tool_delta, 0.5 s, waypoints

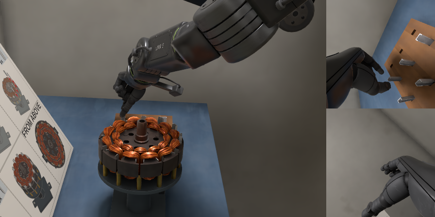R -156 183 997, -63 -12 -77, -77 -5 64, 81, tips 13 -10 103, 18 89 104, 3 90 105, -11 90 102, -24 88 86. L -62 507 961, -42 91 -4, 0 -4 -100, 10, tips 13 -24 105, 13 -56 105, 6 -37 62, -8 -34 55, -18 -32 50. Base. Camera 572, 3 46 89, 100 -6 0

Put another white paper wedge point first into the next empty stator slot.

R500500500500500500500 L501502502500500500499t500500500i500499500m500500500r500500500l501500499 B500500500
